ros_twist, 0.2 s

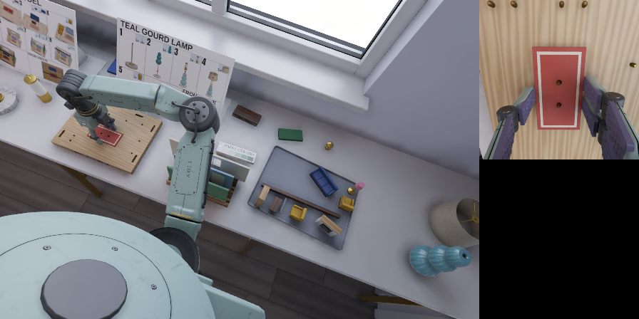R 543 436 42, 0 0 -100, 100 1 0, 57. Base. Camera 211 -86 911, 44 4 -90, 34 -93 12

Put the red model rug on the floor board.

twist: {linear: {x: 0.000, y: 0.000, z: 0.000}, angular: {x: 0.00, y: 0.00, z: 0.00}}
gripper: {position: 0.072}
cmd_vel: {linear: {x: 0.000, y: 0.000}, angular: {z: 0.00}}
